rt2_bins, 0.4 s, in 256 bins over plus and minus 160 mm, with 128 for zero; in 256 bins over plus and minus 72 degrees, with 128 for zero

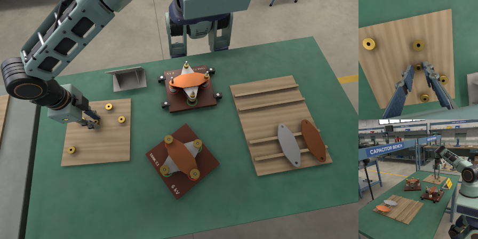R 447 -513 32, 0 1 -100, -100 1 0, 27. Base. Camera 696 -217 602, -33 3 -94, 17 98 -3

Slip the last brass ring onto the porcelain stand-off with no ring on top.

0 128 128 128 128 128 128 254 128 128 128
